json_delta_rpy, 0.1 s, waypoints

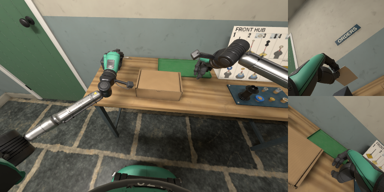R 580 -231 134, 5 0 -100, 100 -6 5, 13, tips 15 33 124, 24 61 125, 6 61 125, -10 41 66, -21 39 60. L 644 173 177, 90 -3 -43, -43 2 -90, 0, tips 15 -43 123, 23 -53 125, 8 -53 124, -10 -43 56, -22 -42 50. Base. Head 5 45. Camera 135 6 508, 61 6 -79, 8 -100 -1

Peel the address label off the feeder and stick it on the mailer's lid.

{"right": {"position": {"x": -0.5, "y": 0.6, "z": -0.6}, "rotation": {"roll": 0.1, "pitch": 0.6, "yaw": 0.4}, "grip": 0.14, "thumb": {"thumb_x": -0.1, "thumb_y": -0.1, "thumb_z": 0.0}, "index": {"index_x": -0.7, "index_y": 0.3, "index_z": -0.2}, "middle": {"middle_x": 0.0, "middle_y": 0.2, "middle_z": 0.1}, "ring": {"ring_x": 0.0, "ring_y": 0.0, "ring_z": 0.1}, "little": {"little_x": 0.2, "little_y": 0.0, "little_z": 0.1}}, "left": {"position": {"x": -23.5, "y": -63.5, "z": 3.0}, "rotation": {"roll": -0.5, "pitch": 0.4, "yaw": 0.8}, "thumb": {"thumb_x": 2.3, "thumb_y": -16.5, "thumb_z": -6.5}, "index": {"index_x": -1.9, "index_y": 9.3, "index_z": -4.1}, "middle": {"middle_x": -1.9, "middle_y": 9.3, "middle_z": -5.0}, "ring": {"ring_x": -0.1, "ring_y": -0.3, "ring_z": -0.1}, "little": {"little_x": 0.7, "little_y": 0.8, "little_z": 0.5}}, "head": {"pan": 0.3, "tilt": -0.7}}
